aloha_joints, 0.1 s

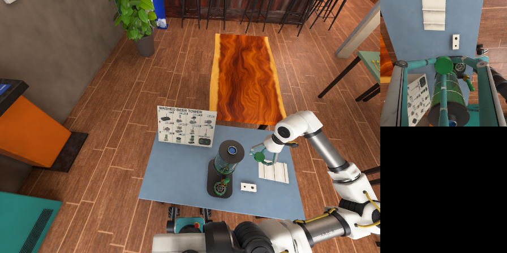R joints 120 82 -97 112 -79 106 72, 398 -377 340, 1 0 -100, -75 66 0, 46, tips 0 -28 198, 25 15 199, -26 15 199. Torso joints 304. Base. Camera 107 -12 1115, 53 0 -85, -2 -100 -1
[2.099, 1.423, -1.685, 1.947, -1.387, 1.852, 1.262, 0.26, 0.000, -0.028, 0.198, 0.025, 0.015, 0.199, -0.026, 0.015, 0.199, 0.304, 0.000, 0.000, 0.000]

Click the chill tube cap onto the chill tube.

[2.244, 1.335, -1.728, 1.899, -1.298, 1.925, 1.316, 0.17, 0.000, -0.011, 0.194, 0.001, 0.001, 0.191, -0.002, 0.001, 0.191, 0.303, 0.000, 0.000, 0.000]
